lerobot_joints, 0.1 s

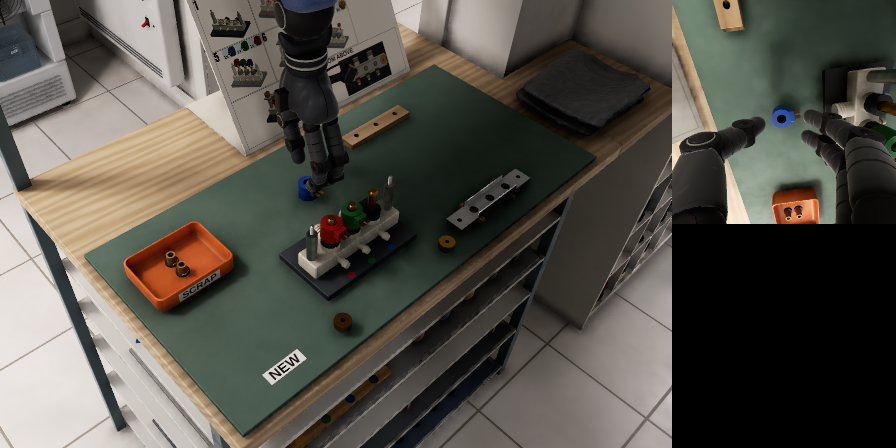R joints 114 16 -124 87 -66 27 -5, 849 -60 75, -4 0 -100, -96 28 4, 49, tips 0 -36 177, 15 35 178, -15 35 179. Torso joints 605. Base. Camera 297 534 785, 44 -54 -72, -75 -66 4
{"j1.pos": 114.4, "j2.pos": 16.2, "j3.pos": -123.9, "j4.pos": 86.6, "j5.pos": -65.6, "j6.pos": 26.9, "j7.pos": -5.0, "grip.pos": 32, "thumb_x.pos": 0.0, "thumb_y.pos": -36.2, "thumb_z.pos": 176.8, "index_x.pos": 15.2, "index_y.pos": 34.8, "index_z.pos": 178.2, "middle_x.pos": -15.2, "middle_y.pos": 34.8, "middle_z.pos": 178.5, "t1.pos": 605.0, "forward.pos": 0.0, "left.pos": 0.0, "turn_left.pos": 0.0}

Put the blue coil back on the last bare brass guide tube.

{"j1.pos": 113.9, "j2.pos": 16.2, "j3.pos": -124.0, "j4.pos": 86.5, "j5.pos": -65.4, "j6.pos": 26.5, "j7.pos": -5.0, "grip.pos": 32, "thumb_x.pos": 0.0, "thumb_y.pos": -36.3, "thumb_z.pos": 176.7, "index_x.pos": 15.2, "index_y.pos": 35.6, "index_z.pos": 178.1, "middle_x.pos": -15.2, "middle_y.pos": 35.2, "middle_z.pos": 178.4, "t1.pos": 604.9, "forward.pos": 0.0, "left.pos": 0.0, "turn_left.pos": 0.0}
